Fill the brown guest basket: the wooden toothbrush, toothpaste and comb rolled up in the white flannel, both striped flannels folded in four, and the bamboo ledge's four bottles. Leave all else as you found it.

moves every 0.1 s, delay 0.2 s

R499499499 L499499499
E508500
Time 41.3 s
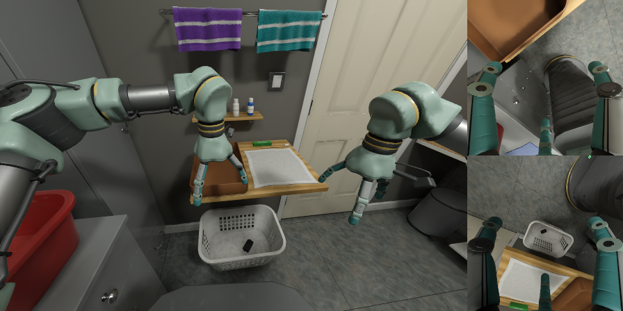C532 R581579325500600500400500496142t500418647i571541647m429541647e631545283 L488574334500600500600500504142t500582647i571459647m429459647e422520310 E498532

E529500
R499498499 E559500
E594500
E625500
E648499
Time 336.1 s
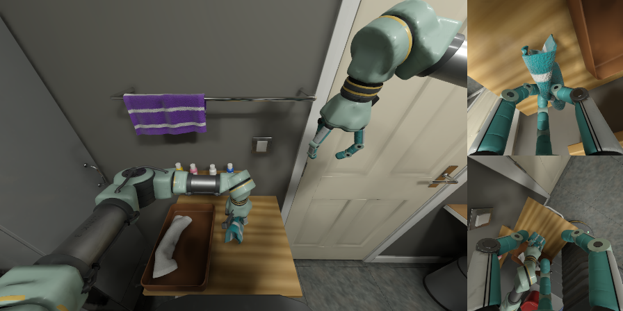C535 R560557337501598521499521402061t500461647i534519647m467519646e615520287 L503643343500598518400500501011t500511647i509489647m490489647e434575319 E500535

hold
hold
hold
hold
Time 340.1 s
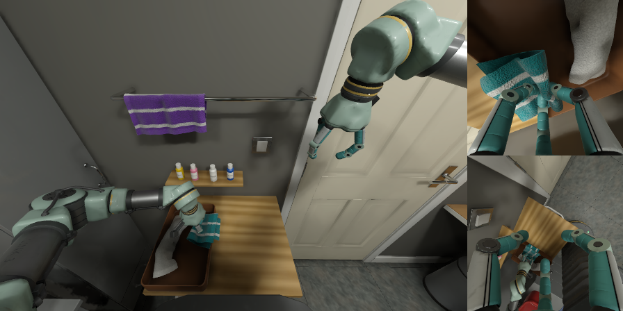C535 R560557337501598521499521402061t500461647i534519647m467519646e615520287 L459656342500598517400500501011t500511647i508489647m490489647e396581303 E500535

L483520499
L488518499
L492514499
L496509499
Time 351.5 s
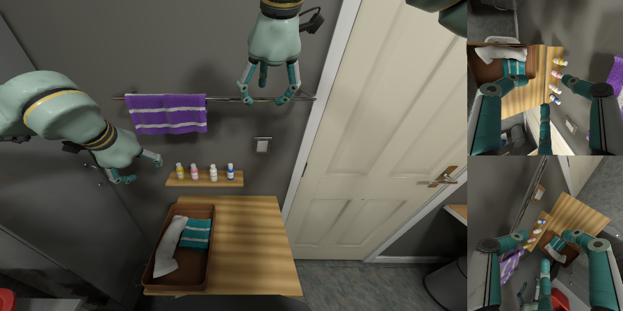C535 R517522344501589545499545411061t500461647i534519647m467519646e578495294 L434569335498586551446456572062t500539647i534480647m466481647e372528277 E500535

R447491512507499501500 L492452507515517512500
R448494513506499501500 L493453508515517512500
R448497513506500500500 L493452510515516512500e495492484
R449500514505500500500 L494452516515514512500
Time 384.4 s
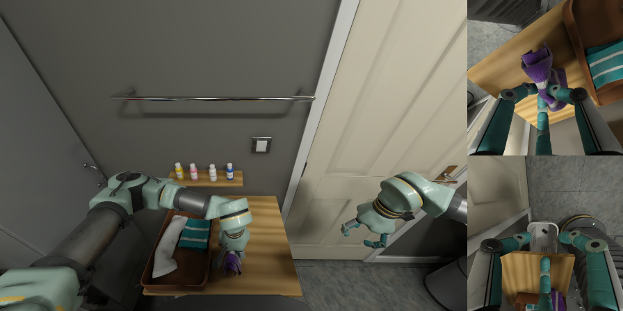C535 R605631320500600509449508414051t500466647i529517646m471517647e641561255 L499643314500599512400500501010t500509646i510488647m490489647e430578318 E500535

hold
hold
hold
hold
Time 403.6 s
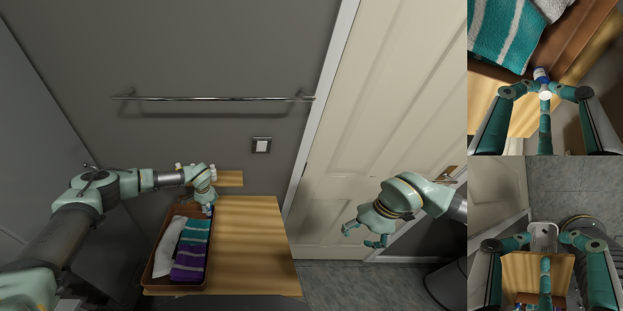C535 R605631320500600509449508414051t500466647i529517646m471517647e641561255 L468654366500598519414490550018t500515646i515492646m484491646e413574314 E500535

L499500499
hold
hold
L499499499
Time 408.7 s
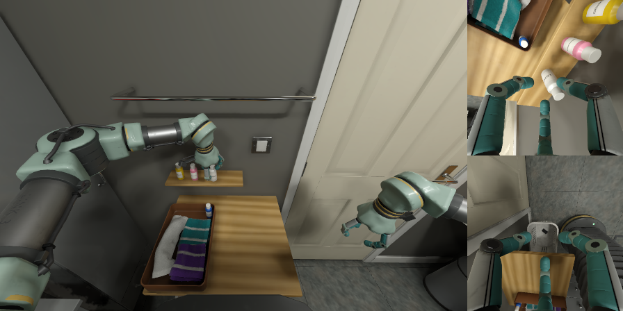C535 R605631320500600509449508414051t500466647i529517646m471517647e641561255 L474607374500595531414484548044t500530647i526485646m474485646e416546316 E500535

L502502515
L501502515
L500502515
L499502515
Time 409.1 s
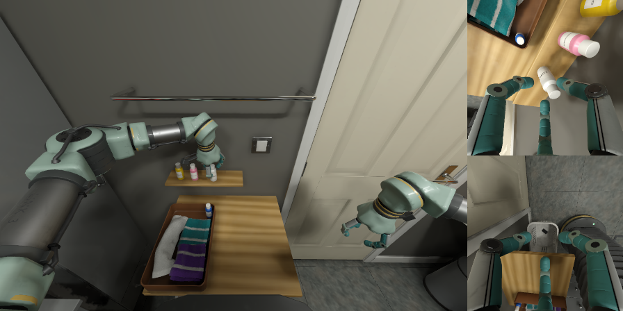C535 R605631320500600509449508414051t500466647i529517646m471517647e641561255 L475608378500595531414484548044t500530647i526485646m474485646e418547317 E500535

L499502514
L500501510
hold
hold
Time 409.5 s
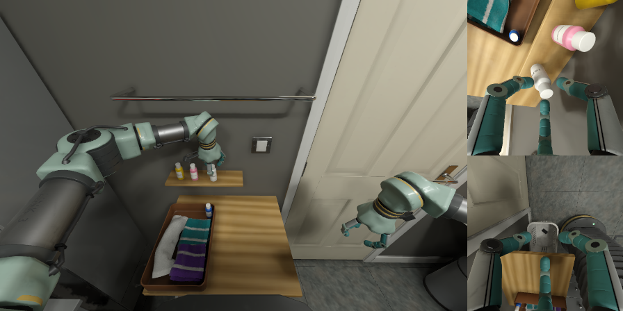C535 R605631320500600509449508414051t500466647i529517646m471517647e641561255 L475609383500595531414484548044t500530647i526485646m474485646e422548318 E500535

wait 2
Lt500495500i496502500m503502500
L498499499
Lt500495500m503502500
Lt500495500i496502500m504502500
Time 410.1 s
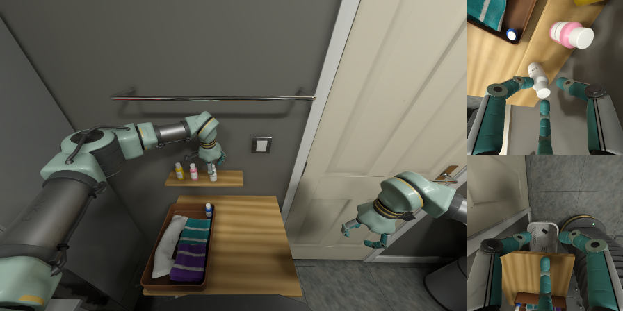C535 R605631320500600509449508414051t500466647i529517646m471517647e641561255 L476609384500595531414484548042t500529647i525486646m475485646e423548318 E500535

Lt500495500i496502500m503502500
Lt500495500i496502500m504502500
Lt500495500i496502500m504502500
Lt500495500i496502500m504502500
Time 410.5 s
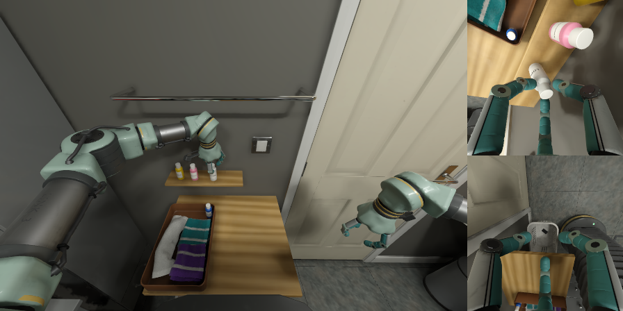C535 R605631320500600509449508414051t500466647i529517646m471517647e641561255 L475609384500595531414484548031t500522647i521488646m479488646e423548318 E500535

Lt500495500i496502500m504502500
Lt500495500i496503500m504502500
Lt500499499i498501499m501501499
Lt500496498i494504497m505503498
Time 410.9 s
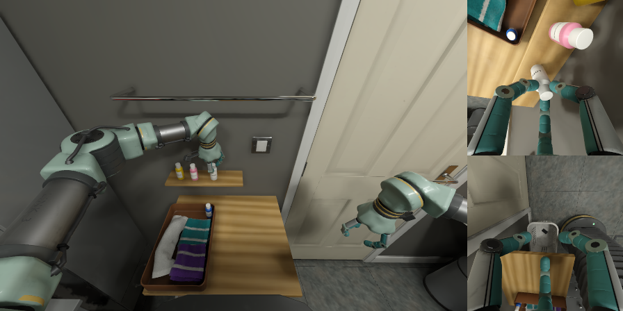C535 R605631320500600509449508414051t500466647i529517646m471517647e641561255 L475609384500595531414484548022t500517647i517490647m483490646e423548318 E500535

Lt500493496i490506494m509506495
hold
Lt500494497i494503497m507504496
Li496502498m506504497
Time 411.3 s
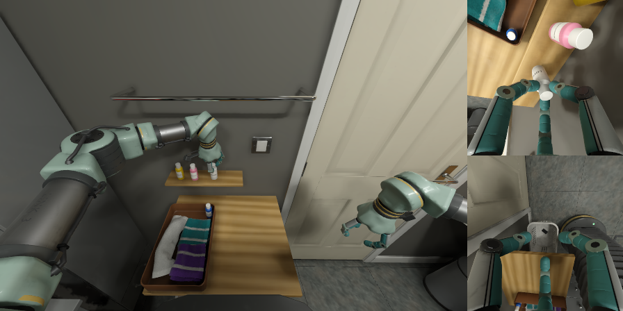C535 R605631320500600509449508414051t500466647i529517646m471517647e641561255 L475609384500595531414484548019t500516647i515491646m484490646e423548318 E500535

hold
Lm506505497
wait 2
L499497498
L499494496
L499493490
L499492481
L498493468
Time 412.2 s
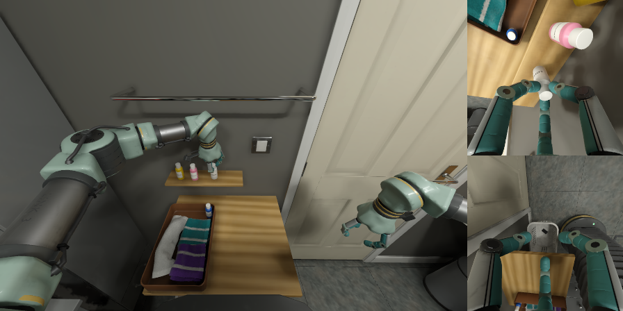C535 R605631320500600509449508414051t500466647i529517646m471517647e641561255 L475609384500595531414484548018t500515646i514492645m484490646e423548318 E500535

L497495457
L495500451i496502499m506506497
L492505450
L488511457499500500500
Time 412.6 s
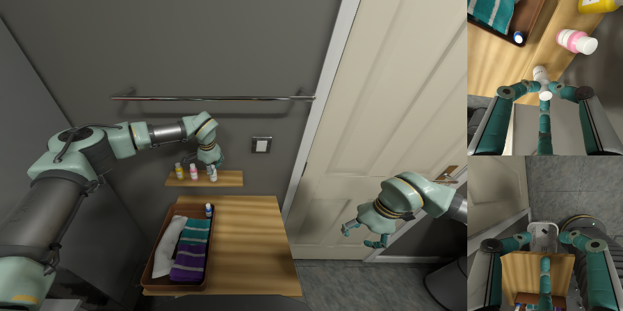C535 R605631320500600509449508414051t500466647i529517646m471517647e641561255 L475607377500595531414484548018t500515646i514492645m484490646e418546317 E500535

L483516466498500500500
L478523476497500500500
L473529483496500500500
L470533489496500500500
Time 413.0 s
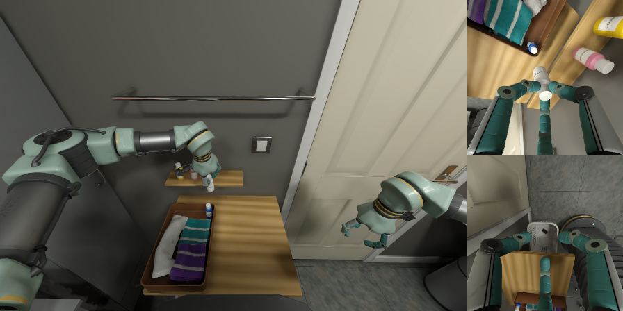C535 R605631320500600509449508414051t500466647i529517646m471517647e641561255 L473610364500595531414484548018t500515646i514491646m484490646e410547314 E500535

L470536492496500500500e481521492
L471537496496500500500e483522493
L474539499495500500500e488521494
L478540502495500500500
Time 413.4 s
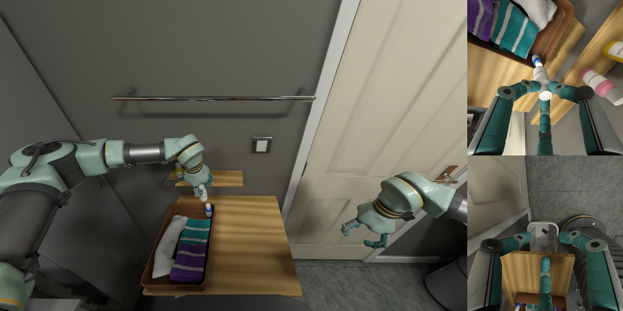C535 R605631320500600509449508414051t500466647i529517646m471517647e641561255 L465620360500596527414486549018t500515646i514491646m484490646e403552311 E500535

L482541504495500500500
L488539509
L493538513497500500500
L497538514t500494497i497502498m506507496
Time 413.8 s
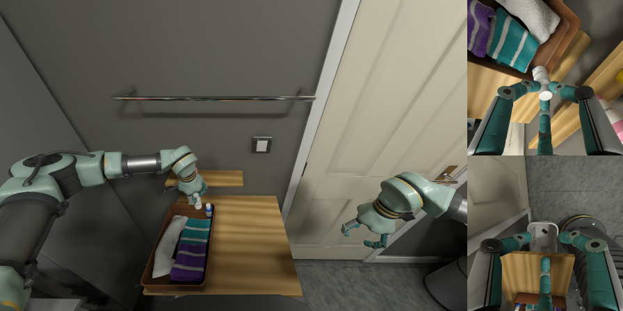C535 R605631320500600509449508414051t500466647i529517646m471517647e642561255 L458632360500598522414488550018t500515646i514491646m484490646e400559310 E500535

L498535513
L499529509
L499523505i497502499
hold
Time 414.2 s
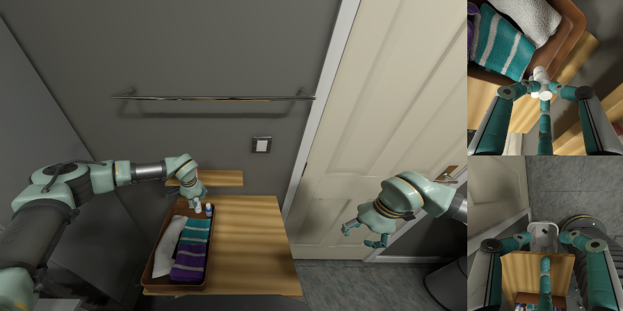C535 R605631320500600509449508414051t500466647i529517646m471517647e642561255 L456644364500598519414490550018t500515646i514491646m484491646e403566311 E500535

L499507500
hold
hold
hold
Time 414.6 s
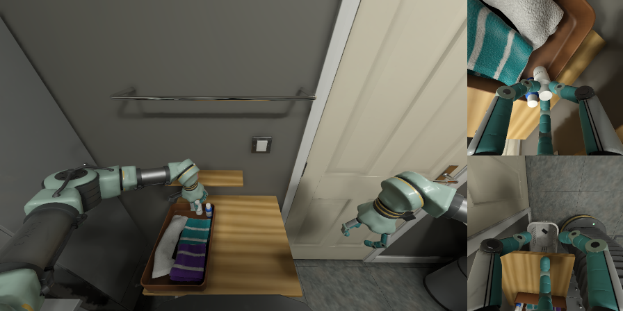C535 R605631320500600509449508414051t500466647i529517646m471517647e642561255 L456650366500598519414490550018t500515646i515491646m484491646e404570311 E500535

hold
L499502499
L498507499
L498510499
L498510499
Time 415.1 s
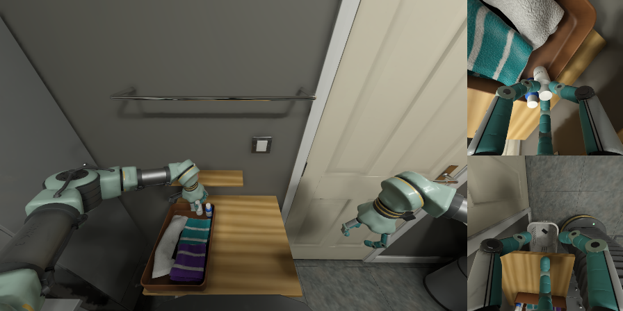C535 R605631320500600509449508414051t500466647i529517646m471517647e642561255 L456651366500598520414490550018t500515646i515491646m484491646e404571311 E500535

L499508499
L499506499
L500505499
L499503499
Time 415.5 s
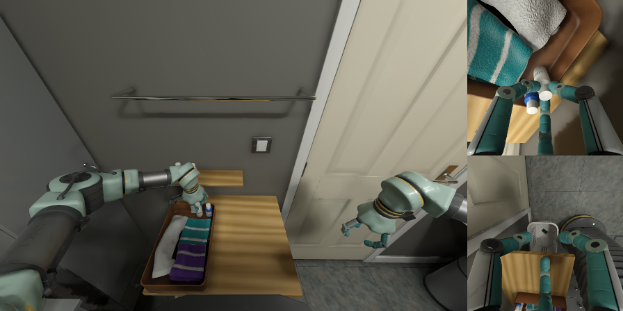C535 R605631320500600509449508414051t500466647i529517646m471517647e642561255 L456654366500598519414490550018t500515646i515491646m484491646e405573311 E500535

hold
Lt499493497i498502499
hold
hold
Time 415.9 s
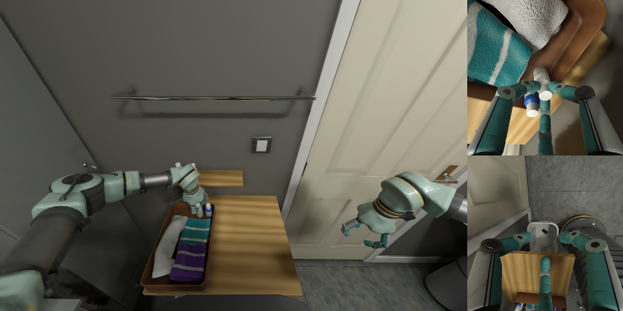C535 R605631320500600509449508414051t500466647i529517646m471517647e642561255 L456655366500598520414490550018t500515646i515491646m484491646e405574311 E500535

L499499498t500497499i499501500m503503499
Lt500501500i499500500m500500501
Lt500502500i501499500m499499500
L499499499t500503500i502498500m498499500
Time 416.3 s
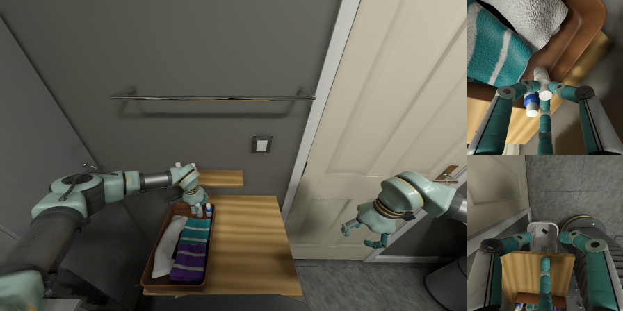C535 R605631320500600509449508414051t500466647i529517646m471517647e642561255 L456655366500598520414490550019t500516646i515491646m484491646e405574311 E500535

Lt500503500i504498500m497498499
Lt500509500i507496500m493496500
Lt500510500i508496500m493496500
hold
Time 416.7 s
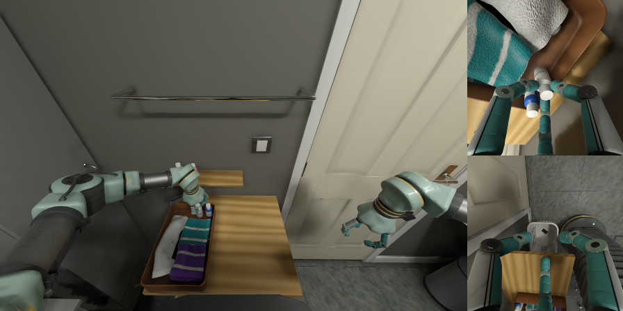C535 R605631320500600509449508414051t500466647i529517646m471517647e642561255 L456655366500598520414490550025t500520646i518490646m481489646e405574311 E500535

hold
hold
hold
hold
hold
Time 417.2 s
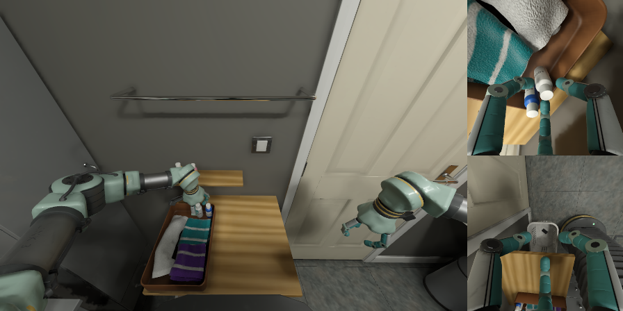C535 R605631320500600509449508414051t500466647i529517646m471517647e642561255 L456656366500598520414490550041t500529646i525486646m475486646e405574311 E500535

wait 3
L499496497
L499492494
L499485491
L499477487
L498467483502500499500
L498458480503500499500
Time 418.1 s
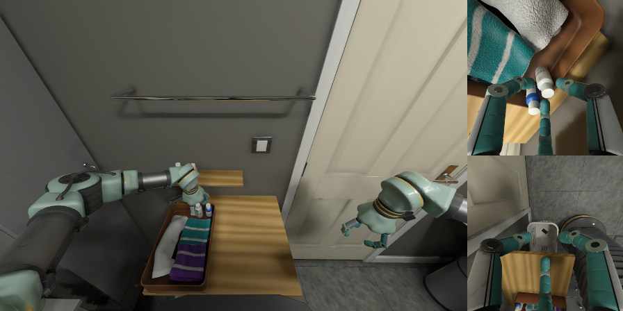C535 R605631320500600509449508414051t500466647i529517646m471517647e642561255 L456654365500598520414490550041t500529646i525486646m475486646e404573310 E500535

L496450481505500499500
L496444483506500500500e484465494
L495440490505500500500
L494438497505500500500
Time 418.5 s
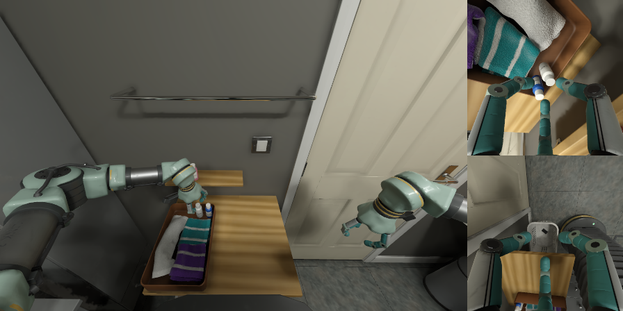C535 R605631320500600509449508414051t500466647i529517646m471517647e642561255 L456641359500597523414489549041t500529646i525486646m475486646e399567308 E500535

L493438504504500500500
L493441509503500500500
L494447514503500500500
L496457519502500500500
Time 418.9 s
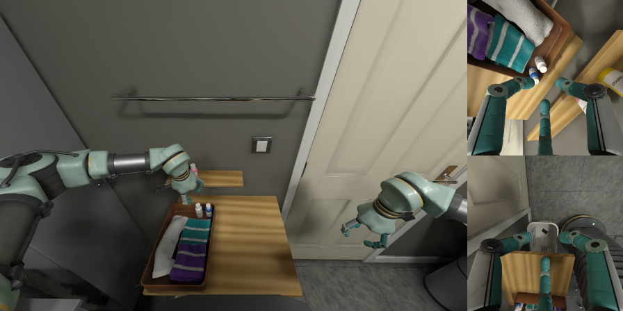C535 R605631320500600509449508414051t500466647i529517646m471517647e642561255 L454625359500596528414486549041t500529646i525486646m475486646e395556306 E500535

L497467528
L499476534501500500500
L499485536
L500491532
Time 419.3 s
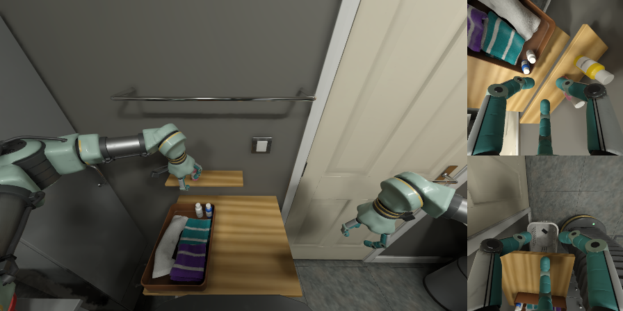C535 R605631320500600509449508414051t500466647i529517646m471517647e642561255 L453611364500595530414485548041t500529646i525486646m475486646e395548306 E500535

L499495521
hold
hold
hold
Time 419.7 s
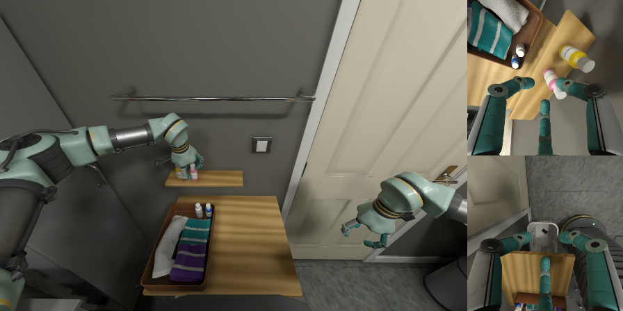C535 R605631320500600509449508414051t500466647i529517646m471517647e641561255 L453607375500595530414485548041t500529646i525486646m475486646e400546309 E500535

hold
L499499499
hold
L500500504
L500501508
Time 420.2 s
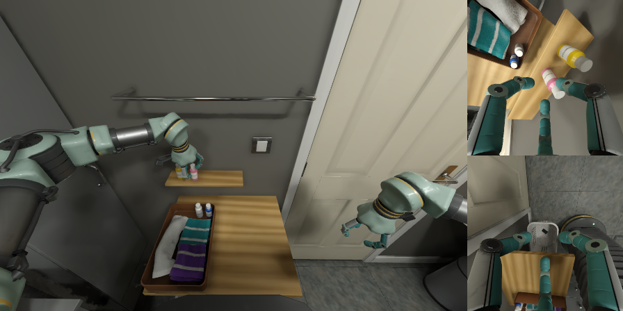C535 R605631320500600509449508414051t500466647i529517646m471517647e642561255 L453607376500595531414484548041t500529646i525486646m475486646e401546310 E500535

L500501512
L499502514
L499502515
L499503515
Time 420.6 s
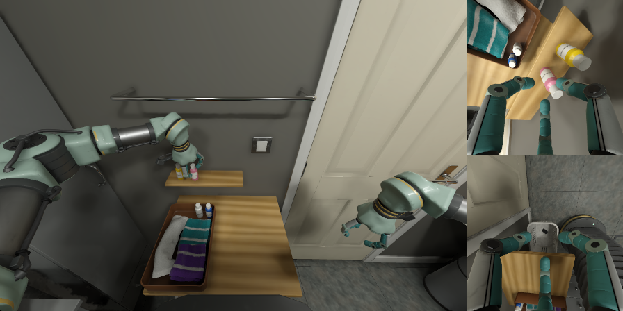C535 R605631320500600509449508414051t500466647i529517646m471517647e642561255 L453608378500595531414484548041t500529646i525486646m475486646e402547310 E500535

L499502515
L500502514
L499501510
hold
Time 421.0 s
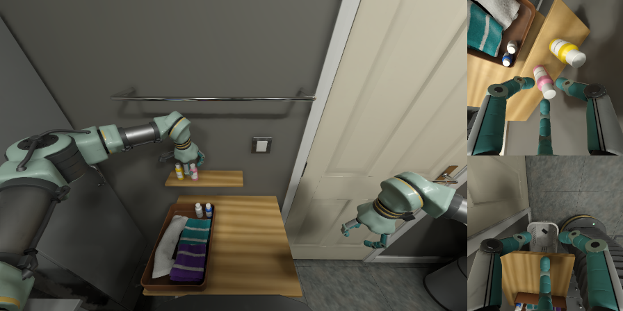C535 R605631320500600509449508414051t500466647i529517646m471517647e642561255 L453609382500595531414485548041t500529646i525486646m475486646e405548312 E500535

hold
hold
hold
Lt500495500i496502500m503502500
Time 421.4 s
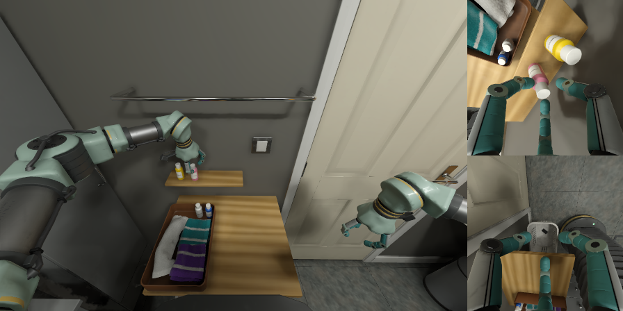C535 R605631320500600509449508414051t500466647i529517646m471517647e641561255 L453609385500595531414484548041t500529646i525486646m475486646e407549313 E500535

hold
hold
Lt500495500i496502500m503502500
Li496502500m503502500
Lt500496500i496502500m503502500
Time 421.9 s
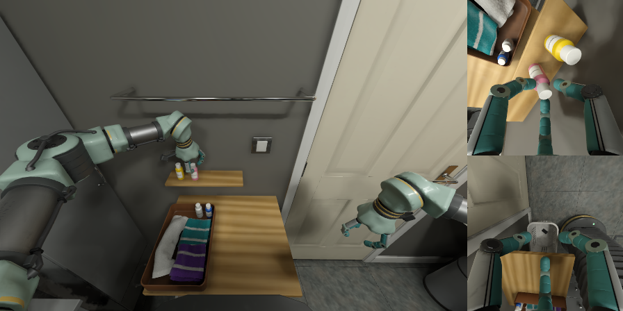C535 R605631320500600509449508414051t500466647i529517646m471517647e642561255 L453609385500595531414484548034t500524646i522488646m478487646e407549313 E500535

Lt500495500i496502500m503502500
Li496502500m503502500
Lt500495500i496502500m503502500
Lt500495500i500501500m504502500
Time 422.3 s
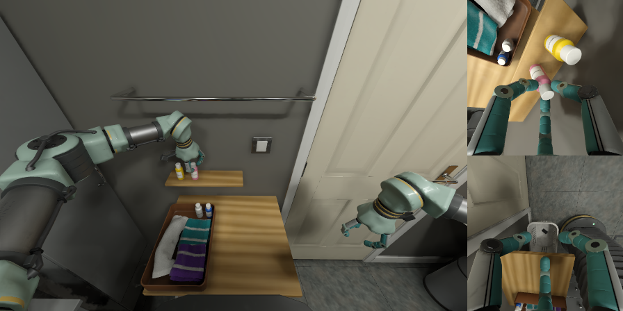C535 R605631320500600509449508414051t500466647i529517646m471517647e642561255 L453609385500595531414484548025t500519646i518490646m481489646e407549313 E500535

Lt500498499i498502499m502501499
Lt500496497i493504496m506503497
Lt500494496i490506495m509506495
Lt500495497i493503497m507504496
